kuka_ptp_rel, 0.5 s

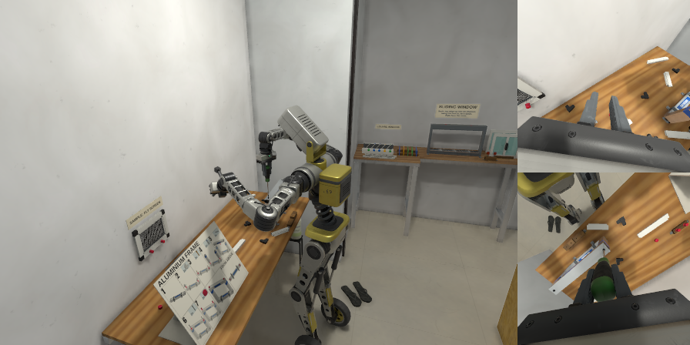R joints 113 5 -81 96 -66 97 -74, 319 58 376, 0 0 -100, 20 98 0, 28. L joints 94 104 -77 125 -83 54 -12, 413 376 360, 72 -26 -64, -48 -86 -19, 22. Torso joints 466. Base. Camera -650 1351 1061, 57 -72 -39, -80 -60 -6

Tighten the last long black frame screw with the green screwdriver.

R: PTP_REL {A1 -3.50, A2 -0.59, A3 2.42, A4 0.59, A5 -3.11, A6 2.33, A7 -31.78}
R: GRIP(0.0)
L: PTP_REL {A1 0.04, A2 -0.01, A3 0.05, A4 -0.02, A5 0.04, A6 0.08, A7 0.00}
